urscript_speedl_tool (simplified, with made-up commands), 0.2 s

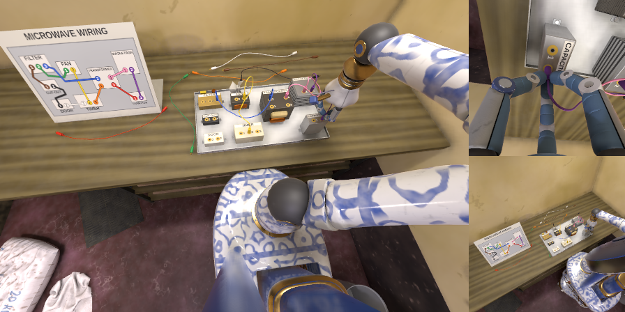R 311 496 377, 8 100 5, 19 -6 98, 3, tips 0 -9 146, 9 8 146, -7 4 146. Base. Head -7 66. Camera 1455, 0 91 41, 100 0 0

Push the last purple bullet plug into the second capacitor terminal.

speedl(in_tool([0.000, 0.000, 0.000, 0.00, 0.00, 0.00]), a=5)
rq_move(205)
set_thumb([0.000, -0.051, 0.004])
set_index([0.048, 0.030, 0.009])
set_middle([-0.049, 0.026, 0.008])
set_base([0.000, 0.000, 0.00])
set_head([0.00, 0.00])
